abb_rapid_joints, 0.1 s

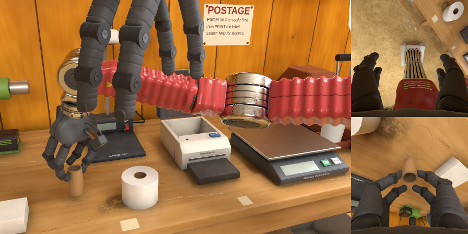R joints 82 7 -56 48 -133 91 132, 742 -117 880, 26 -4 -96, 17 99 0, 25, tips 18 -20 146, 18 21 147, -18 14 144, -18 -14 144. L joints 131 26 -88 96 -56 103 -15, 428 70 1166, 0 0 -100, 0 -100 0, 126, tips 18 74 147, 18 -74 147, -18 -74 147, -18 74 147. Torso joints 357. Camera 282 330 1243, 39 -85 -36, -90 -43 3
T_ROB_R: MoveAbsJ [82.1,7.0,-56.5,47.9,-132.5,91.1,131.5], vmax, fine, tool0;
T_ROB_R: g_MoveTo 25.1;
T_ROB_R: Set_thumb [18.4,-19.7,146.4];
T_ROB_R: Set_index [18.4,21.5,146.7];
T_ROB_R: Set_middle [-18.4,13.5,144.5];
T_ROB_R: Set_ring [-18.4,-13.5,144.5];
T_ROB_L: MoveAbsJ [131.2,25.6,-88.2,96.0,-56.2,102.6,-15.2], vmax, fine, tool0;
T_ROB_L: g_MoveTo 126.1;
T_ROB_L: Set_thumb [18.4,74.0,146.6];
T_ROB_L: Set_index [18.4,-74.1,146.5];
T_ROB_L: Set_middle [-18.4,-74.1,146.5];
T_ROB_L: Set_ring [-18.4,74.1,146.5];
Set_torso [357.2];

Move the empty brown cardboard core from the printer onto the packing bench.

T_ROB_R: MoveAbsJ [81.4,6.9,-56.8,47.2,-132.8,89.9,131.4], vmax, fine, tool0;
T_ROB_R: g_MoveTo 9.7;
T_ROB_R: Set_thumb [18.4,-10.9,144.3];
T_ROB_R: Set_index [18.4,9.4,142.6];
T_ROB_R: Set_middle [-18.4,9.8,142.8];
T_ROB_R: Set_ring [-18.4,-9.9,142.8];
